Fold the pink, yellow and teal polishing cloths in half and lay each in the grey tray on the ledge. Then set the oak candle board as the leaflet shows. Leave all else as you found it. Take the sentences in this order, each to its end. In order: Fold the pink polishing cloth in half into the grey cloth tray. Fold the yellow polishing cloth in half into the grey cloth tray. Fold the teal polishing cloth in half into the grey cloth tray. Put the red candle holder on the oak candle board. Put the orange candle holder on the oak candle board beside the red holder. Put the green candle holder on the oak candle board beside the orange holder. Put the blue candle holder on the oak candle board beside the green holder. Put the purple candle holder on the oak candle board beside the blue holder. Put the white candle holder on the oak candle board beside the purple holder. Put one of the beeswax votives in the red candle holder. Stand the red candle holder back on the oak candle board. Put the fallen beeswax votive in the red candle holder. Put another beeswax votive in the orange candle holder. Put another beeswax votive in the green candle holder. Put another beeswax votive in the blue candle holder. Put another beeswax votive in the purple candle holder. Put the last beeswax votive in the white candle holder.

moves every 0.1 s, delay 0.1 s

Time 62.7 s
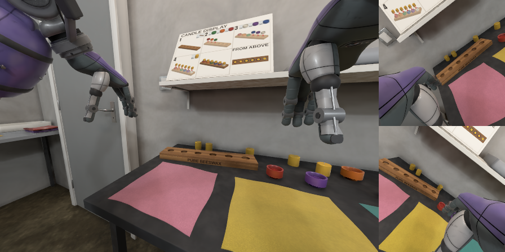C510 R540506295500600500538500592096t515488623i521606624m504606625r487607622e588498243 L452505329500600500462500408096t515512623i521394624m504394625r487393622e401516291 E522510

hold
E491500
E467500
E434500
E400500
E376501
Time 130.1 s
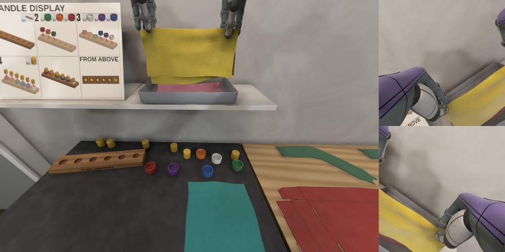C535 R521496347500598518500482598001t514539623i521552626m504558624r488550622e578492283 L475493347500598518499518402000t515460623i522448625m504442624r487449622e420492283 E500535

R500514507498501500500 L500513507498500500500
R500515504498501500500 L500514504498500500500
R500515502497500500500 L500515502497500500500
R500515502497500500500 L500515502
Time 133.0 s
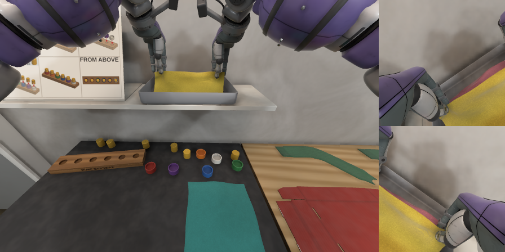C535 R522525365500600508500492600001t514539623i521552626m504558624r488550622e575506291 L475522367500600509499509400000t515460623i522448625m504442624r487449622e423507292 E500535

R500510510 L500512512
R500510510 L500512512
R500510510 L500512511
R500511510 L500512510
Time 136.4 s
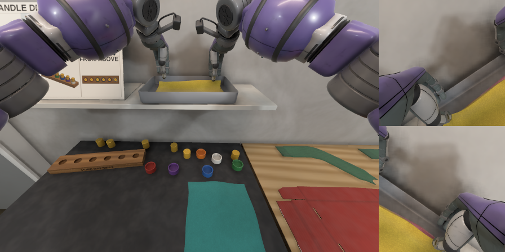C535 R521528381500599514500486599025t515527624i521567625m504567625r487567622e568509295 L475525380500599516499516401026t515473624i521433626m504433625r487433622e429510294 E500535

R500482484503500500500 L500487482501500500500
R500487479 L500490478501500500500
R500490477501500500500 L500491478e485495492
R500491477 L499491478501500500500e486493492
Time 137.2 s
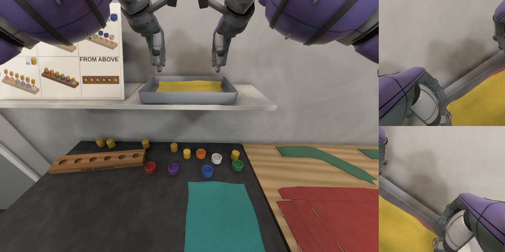C535 R522517364500598520500480598025t515527624i521567625m504567625r487567622e577504289 L475516363500598520500520402026t515473624i521433626m504433625r487433622e419505289 E500535

R500492481 L499493482500500500500
R500494486500500500500 L500495487
R500496490 L500497491500500500500
R500498495 L500498495
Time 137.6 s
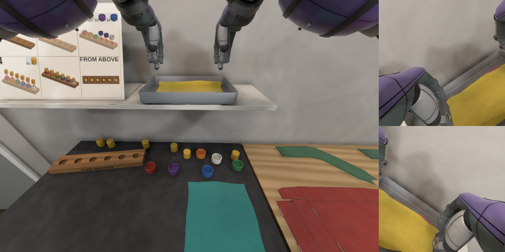C535 R522513356500598521500479598025t515527624i521567625m504567625r487567622e581502287 L475513356500598521499521402026t515473624i521433626m504433625r487433622e415503286 E500535

hold
hold
hold
R499503501500498500500 L502503501500502500500
R497506501499496500500 L503507502499503500500
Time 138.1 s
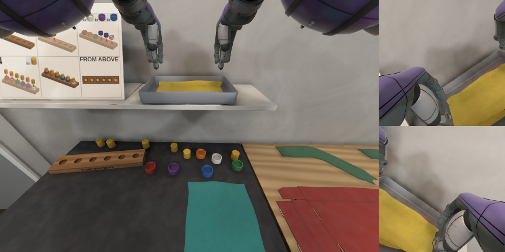C535 R522513356500598520500480598025t515527624i521567625m504567625r487567622e581502287 L474513355500598521500521402026t515473624i521433626m504433625r487433622e415503286 E500535

R496510502497494500500 L504510503497505500500
R495512504496493499500 L505512503496507501500
R494514504496493499500 L506513503497508501500
R494514503497492499500 L506514503497508500500
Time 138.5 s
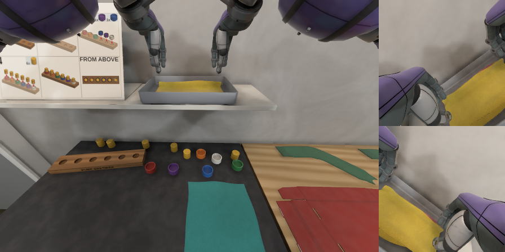C535 R520517356499599517493483598025t515527624i521567625m504567625r487567622e581504288 L476517356501598517493517402026t515473624i521433626m504433625r487433622e415505287 E500535

R494513503497492500500 L506513504496508500500
R494514503496492500500 L506514504496508501500
R494514504496492500500 L506514504496508501500
R494514504496492499500 L506514503497507500500
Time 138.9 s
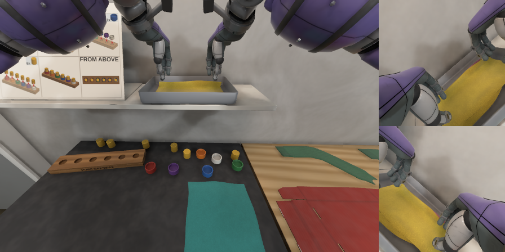C535 R517523358498599512481488598025t515527624i521567625m504567625r487567622e581507289 L479522357502599512481512403026t515473624i521433626m504433625r487433622e416509289 E500535

R494514504497494499500 L506514504497507500500
R495513505497495500500 L505513505497506500500
R497514507497496500500 L504513506497503501500
R497513508 L503513508498501501500
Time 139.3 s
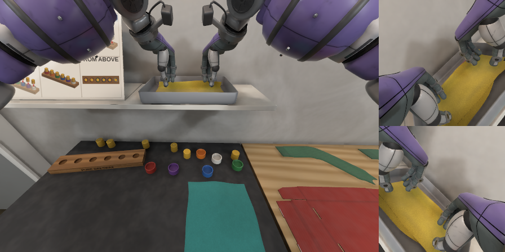C535 R515529359498600506472493596025t515527624i521567625m504567625r487567622e579510291 L481528359502600507471507405026t515473624i521433626m504433625r487433622e418512291 E500535

R497512509499499499500 L503512510498501500500e506501503
R498510510499499499500 L502510510498501500500
R499507512499500500500 L501507512
R500505514 L501505514
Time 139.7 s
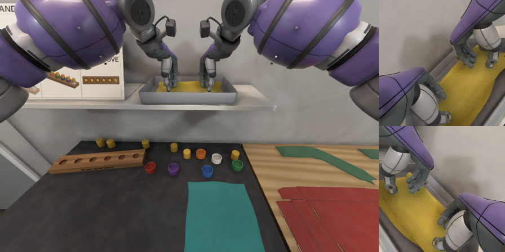C535 R514534363499600504469496595025t515527624i521567625m504567625r487567622e577513293 L482533363501600504469504405026t515473624i521433626m504433625r487433622e420513293 E500535

R499502515500500500500 L500502515
R500501515 L500501515
R500501515 L500501515
R500502515 L500502515
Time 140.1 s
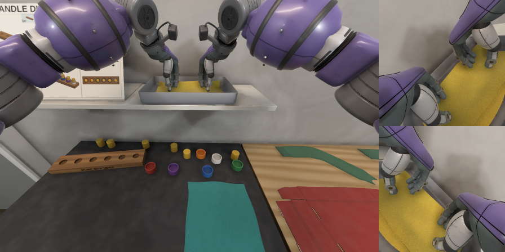C535 R514535369499600503469497595025t515527624i521567625m504567625r487567622e572513295 L482535369501600503469503405026t515473624i521433626m504433625r487433622e424514294 E500535

R500503514 L500503514
R500503511 L500503512
R500502508 L500502509
R500501506 L500501506
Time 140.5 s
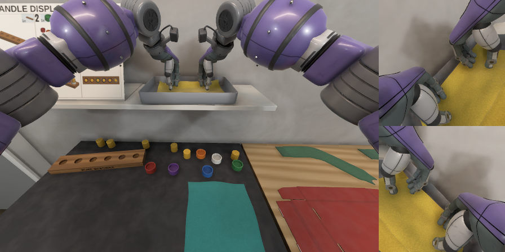C535 R514536375499600503469497595025t515527624i521567625m504567625r487567622e568514296 L482536375501600503469503405026t515473624i521433626m504433625r487433622e429515296 E500535

R500501504 L500501503
hold
hold
hold
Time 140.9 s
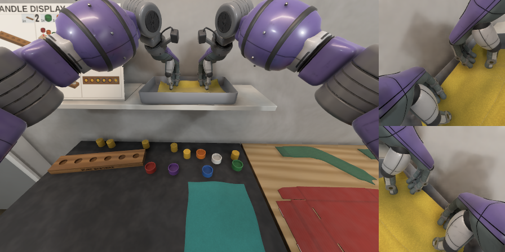C535 R514537377499600503469496595025t515527624i521567625m504566625r487567622e566514297 L483537376501600503469504405026t515473624i521433626m504433625r487433622e430515297 E500535

R500495500 L500494500501500500500
R500488500501500501500 L500488500
R500480500503500501500 L500481500502500499500
R501477499504500501500 L500477499503500499500
R502477494504501501500 L498476494504499499500
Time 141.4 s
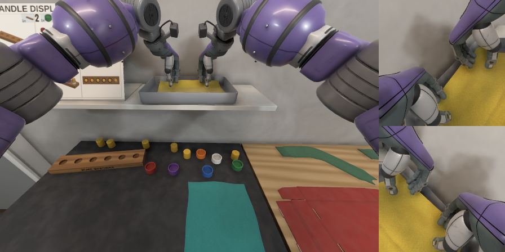C535 R514532377498600505469494595025t515527624i521567625m504567625r487567622e566512296 L483532376502600505469505405026t515473624i521433626m504433625r487433622e431513296 E500535

R504479488503503501500 L496479488504497499500
R505482482503505501500 L494483482504495499500e480492491
R506485479503506500500 L493485479503494499500e480491490
R507487478503506500500 L493487478502494499500
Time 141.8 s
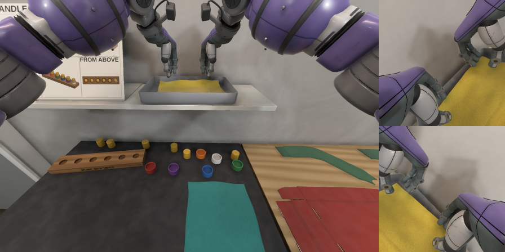C535 R515523373497599510473489596025t515527624i521567625m504567625r487567622e570508294 L481523372503599511473511404026t515473624i521433626m504433625r487433622e426509294 E500535

R507488478502506501500 L494488478502494499500
R506486478502506501500 L494486478503495499500
R506488479502505500500e513490490 L494488479502495500500
R505491484502504500500 L495491484501496500500
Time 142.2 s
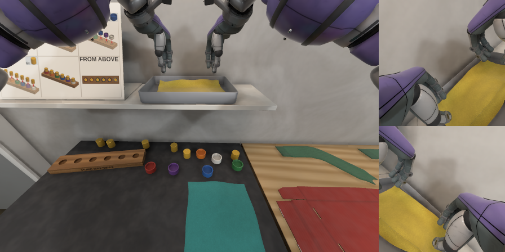C535 R518517363497599515482485597025t515527624i521567625m504567625r487567622e577505290 L478517363503599516481516403026t515473624i521433626m504433625r487433622e419506289 E500535

R503495490 L497494490501497500500
R501498496500501500500 L498498496
R500499499
hold
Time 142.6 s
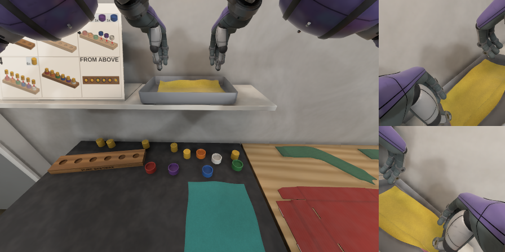C535 R519515358498598517486482598025t515527624i521567625m504567625r487567622e581503287 L477514358502598518486518403026t515473624i521433626m504433625r487433622e416505288 E500535

hold
hold
B495496500
B485489500
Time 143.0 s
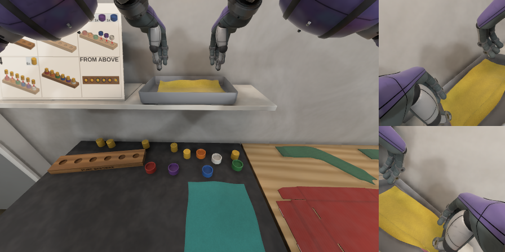C535 R519515358498599517486483598025t515527624i521567625m504567625r487567622e581503287 L477515358503598517486518403026t515473624i521433626m504433625r487433622e416505287 E500535

B475481500
B466475500
B460470501
B456468501
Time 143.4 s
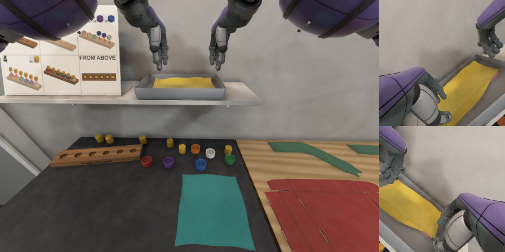C535 R519515358498599517486483598025t515527624i521567625m504567625r487567622e579503290 L477514358502598517486518403026t515473624i521433626m504433625r487433622e414505290 E500535

B456468500
B459470500
B465473500
B473479500
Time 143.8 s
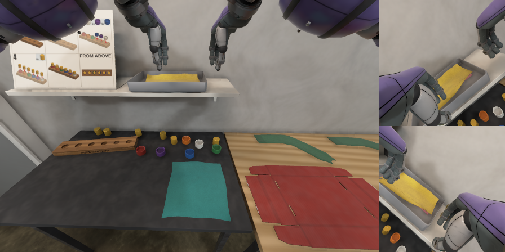C535 R519514358498598518486482597025t515527624i521567625m504567625r487567622e580503288 L477514358502598518486518403026t515473624i521433626m504433625r487433622e416505288 E500535

B481486500
B491494501
hold
hold
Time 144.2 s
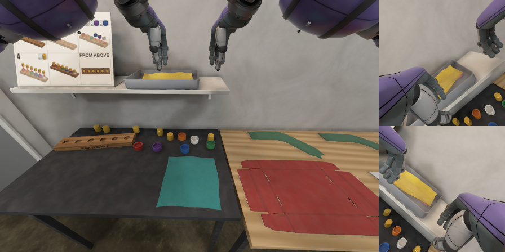C535 R519514358498598517486482597025t515527624i521567625m504567625r487567622e581503288 L477514358502598518486518403026t515473624i521433626m504433625r487433622e416505288 E500535

R499501502
hold
hold
hold
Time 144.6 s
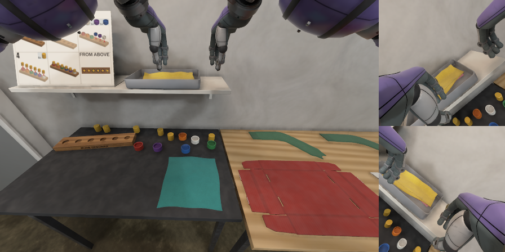C535 R519515358498598517486483598025t515527624i521567625m504567625r487567622e581503288 L477514358502598517486518403026t515473624i521433626m504433625r487433622e416505288 E500535

hold
hold
hold
R502508495499502500500t500498500i500502500m500503500r500503500 L500508496499498500500t500502500i500498500m500498500r500498500
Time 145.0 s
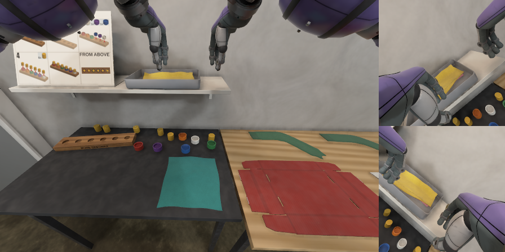C535 R519515358498598517486483598025t515527624i521567625m504567625r487567622e581503287 L477514358502598517486518403026t515473624i521433626m504433625r487433622e416505288 E500535

R504517491498504500500t500492500i500508500m500509500r500508500 L499518491497496500500t500507500i500493500m500493500r500492500
R507528487496507500500t500487500i500513500m500514500r500514500 L499529487496494500500t500513500i500487500m500487500r500489500
R509535483495508500500t500483500i500517500m500516500r500516500 L499536484495492500500t500517500i500484500m500484500r500485500
R508539483495507500500t500483500i500516500m500516500r500516500 L499540484495493501500t500518500i500483500m500483500r500483500
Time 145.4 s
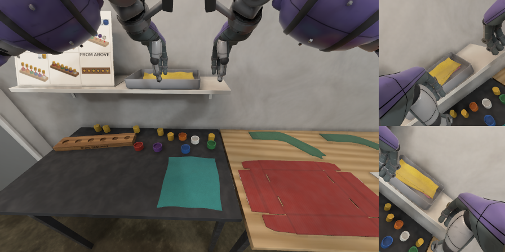C535 R522525353499599513495487599050t515515624i521580625m504580626r487580622e585507286 L476526353501599513494513401049t515485625i521421626m504421625r487422622e413509288 E500535

R506542484495506500500i500511500 L499542485495495501500e492514500
R503544487496504500500 L500544488e490516499
R501543490498502500500 L500543491498499500500e490517499
R500545490498501500500 L500545492498500500500
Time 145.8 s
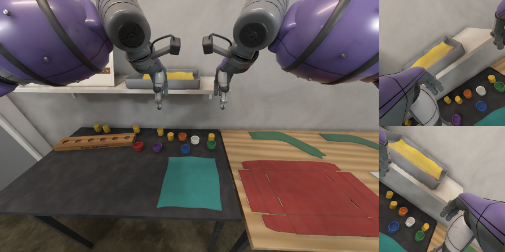C535 R524541347500600508501492600072t515503624i521590625m504590625r487590622e589512286 L476542348500600508499508400072t515497625i521410626m504410625r487409622e410514287 E500535

R501543491 L500543492498501500500
R501544491499501500500 L501544492
R501545492499501500500 L500545492499501500500
R500544491498500500500e504516499 L501544493498500500500e495519499
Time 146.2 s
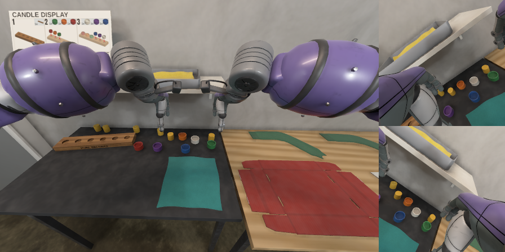C535 R524560343500600506502494600072t515503624i521590625m504590625r487591622e593521286 L476560344500600506498506400073t515498624i521410626m504410625r487409622e407523287 E500535

R500545491498500500500 L501545492498500500500e495518498
R501543492499501500500 L501543492499501500500e496518498
R501546491498501500500 L500546492499501500500
R500543491 L500543493499501500500
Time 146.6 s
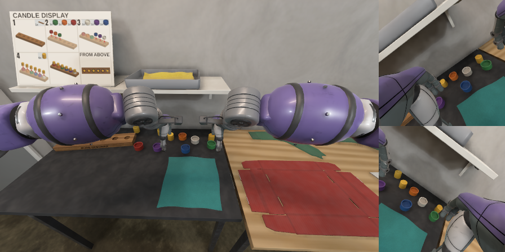C535 R524579339500600504503496600072t515503624i521590625m504590625r487591622e594529285 L477580341500600504497504400073t515498624i521410626m504409625r487409622e405531286 E500535

R500543491499500500500 L500543492498501500500
R500545491499501500500 L500545492e500520498
R500545493499501500500 L501544494e501520498
R500545494 L501545495e502521498
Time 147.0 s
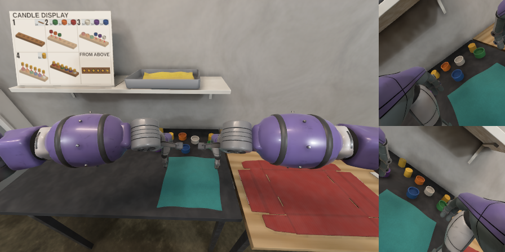C535 R524598336500600502504498600072t515503624i521590625m504590625r487591622e595538285 L477598338500600502496502400073t515498624i521410626m504409625r487409622e404541286 E500535

R501545496 L500545496
R500541497 L500540497
R500537497 L500536497
R500527498 L500527498
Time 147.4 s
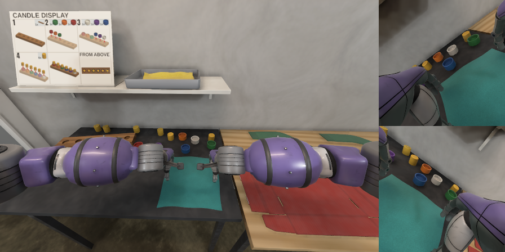C535 R524616334500600502504498600072t515503624i521590625m504590625r487591622e593548285 L477616336500600502496502400073t515498624i521410626m504409625r487409622e406550285 E500535

R500520499 L500520499
R500514500 L500515500
R500513500 L500513500e502503501
R500512500 L500512499
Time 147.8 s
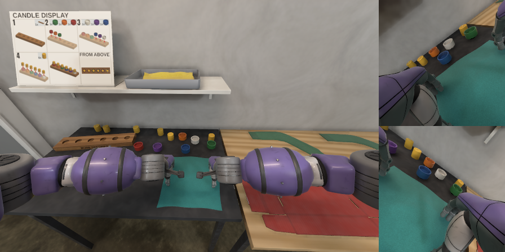C535 R524625334500600502504498600072t515503624i521590625m504590625r487591622e592553284 L477625336500600502496502400073t515498624i521410626m504409625r487409622e407556284 E500535

R500510500 L499509500
R500507500 L500507500499500500500
R500505500 L500506500
R500503500 L500504500
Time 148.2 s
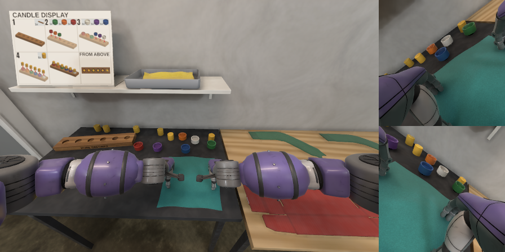C535 R524628333500600502504498600072t515503624i521590625m504590625r487591622e591555284 L477628335500600502496502400073t515498624i521410626m504409625r487409622e408557284 E500535

R500503500 L500503500
hold
L500503500t500499500
Lm501500500
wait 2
Rt500507500i500494500m500495500r500495500 Lt500494500i500504500m500506500r500505500
Rt500513500i500488500m500489500r500490500 Lt500488500i500510500m500511500r500511500
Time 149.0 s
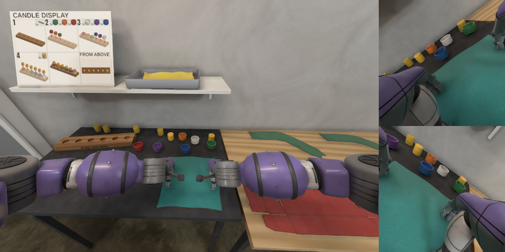C535 R524629334500600502504498600073t515503624i521590625m504590625r487591622e591555284 L477629336500600501496501400073t515498624i521410626m504410625r487409622e408557284 E500535

Ri500487500m500488500r500489500 Lt500487500i500511500m500512500r500511500
Rt501501500i500488500m501488500r500489500 Lt500487500i500511499m500512500r500512500
Ri500488500m501488500r500488500 Lt501500500i500511500m500512500r500512500
Ri500488500m500487500r500487500 Li500512500m500512500r500512500
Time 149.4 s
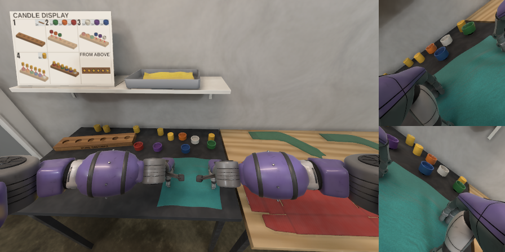C535 R524629334500600502504498600057t514507624i521577625m504581626r487579622e591555284 L477629336500600502496502400057t514492624i521420626m504419625r487421622e408557284 E500535

Ri500488500m500487499r500487499 Li500512500m500512500r500513500
Rt500509500i500499499m500498499r500497499 Lt500498500i500507500m500501500r500502500
Rt501520499i500496498m500496498r500499500 Lt501487500i500504499m500502499r500500499
Rt502529497i499492497m500496498 Lt501477498i500506498m500506498r500499500
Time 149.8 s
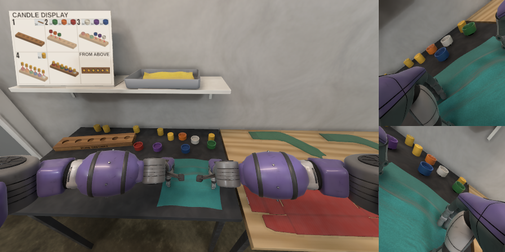C535 R524629334500600502504498600047t515505624i521564625m504571626r487565621e591555284 L477629336500600502496502400049t515494624i521434625m504426626r487435622e408557284 E500535

Rt502529496i499490497m500494498r500499500 Lt502472496i500510497m500509498r500501500
Rt502525496i499491498m500493499r500496500 Lt502473496i499510497m500509498r500503500
Rt501515496i500492498m500492499r500493500 Lt502479496i499509498m500508499r500506500
Rt501509498i500493499m500492500r500493500 L499501500501500500500t501488497i500508498m500508499r500507500
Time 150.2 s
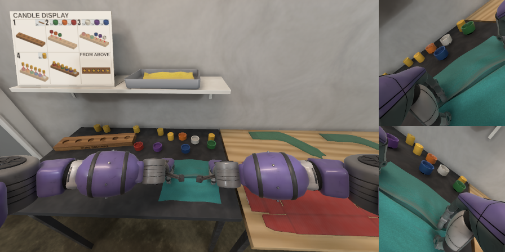C535 R524629333500600502504498600014t516533621i520556622m504567623r487565622e591556284 L477629335500600501496501400017t516470622i521443623m504433624r487434622e408557284 E500535

Rt500506499i500493499m500493500r500493500 L499501499t500493498i500507499m500507500r500507500
R500501499501500500500t500506499i500492499m500494500r500494500 Lt500493498i500508498m500507499r500506500
Rt500508498i500491498m500495499r500494500 L500501500t500492498i499509498m500505500r500505500
Ri500490498m500495500r500495500 L500501500501500500500t500491498i499510498m500505500r500505500
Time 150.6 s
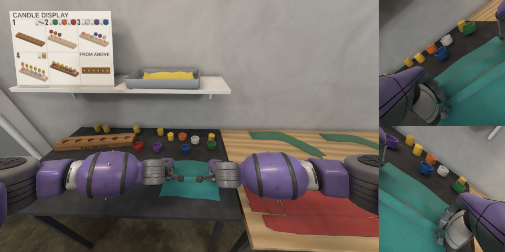C535 R524629334500600503504497600003t516538621i521552623m504558623r487557622e591556284 L477629336500600502496502400004t517462621i521447623m504441623r487442622e408557284 E500535

R500502499500500500500t500506499i499492498r500495500 Lt500492498m500504500r500505500
Rt500503500i499494499 Lt500494499i500508498r500505500
R501503499501500500500t500502500i499495499m500498500r500496500 L499503499500500500500t500496499i500507498m500503500r500505500
Rt500500501i500496500 L499503499501500500500t499499500i500505499m500501501
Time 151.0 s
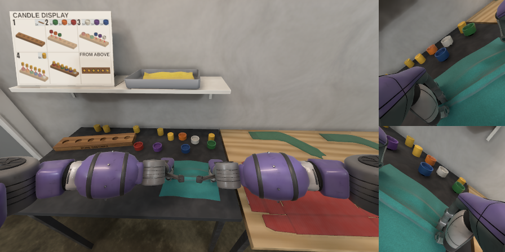C535 R524629334500600504504496600001t516537622i521550624m504554624r487551622e591556284 L477629336500600504496504400002t516463622i520448624m504446623r487448622e408558284 E500535

Rt500499501i500497500m500499501r500497500 Lt499500501i500504500
R501504499500500499500t500499501 Lt499501501r500502499
R501504499501500499500 L500504499501500500500t499501501
Rm500499500 Lm500501500
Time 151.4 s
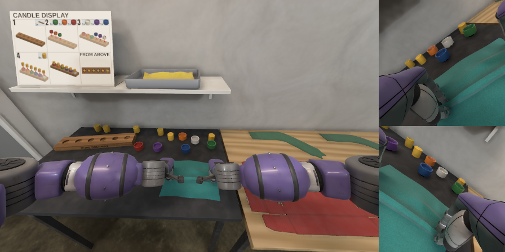C535 R524628334500600505504495600002t515533624i521548625m504553625r487547622e591556284 L477629336500600505496505400003t516466623i520450625m504446624r487452622e408558284 E500535

R501504499501500500500t500501500 L500503498501500500500m500501501
R501504499502500500500 L500504498501500500500t499500500
L500504499501500500500
R501504499501500499500 L499504499501500500500m500501500
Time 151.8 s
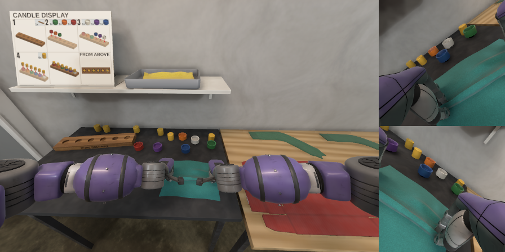C535 R524628334500600508504492600002t515533624i521547625m504552625r487547622e591557283 L477628336501600508496508400003t515467624i520451625m504447625r487453621e407559283 E500535

Rt500500501
R501504499501500499500 L499504499501500500500
hold
R501505499501500500500t500501500 L500504499501500501500
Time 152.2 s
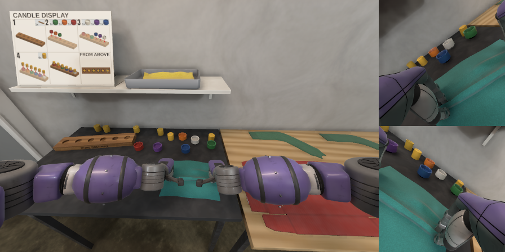C535 R524628334500600509504491599002t515533625i521548625m504552625r487547622e591557283 L477628336501600509496509401003t515467624i520451625m504448625r487453621e407559283 E500535

R501505500m500499501
hold
Rm500499500
hold
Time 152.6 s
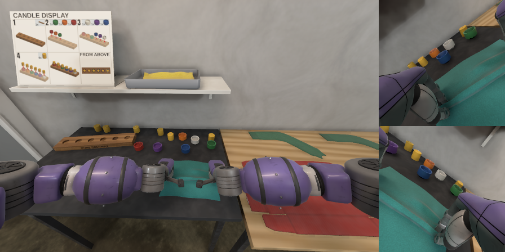C535 R524628334500599510504490599002t515533625i521548625m504552625r487547622e592557283 L477628336500599511496511401003t515467624i520451625m504448625r487453621e407559283 E500535

hold
Rt501505499i500496499m500498500 Lt500497499i500503499m500501499
R501504500t501509497i500494498m500497499 Lt501492498i500506498m500502499
Rt501512496i499492497m500496498 L499503500t501490497i500507497m500503498
Rt501513496m501496498
Lt500490497i499507497
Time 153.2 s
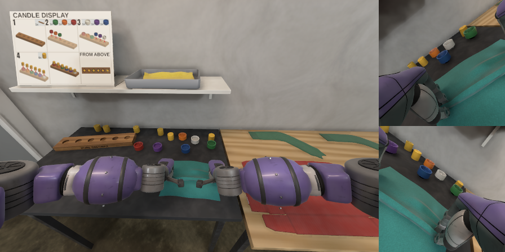C535 R524628334500599510504490599000t515533624i521547624m504550625r487547622e592557283 L477628336500599511496511401001t516466624i521451625m504449624r487453621e407559283 E500535

R501503500 L500502499
Rm500497499
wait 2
R502501500 L500500500
R502498500 L500497500
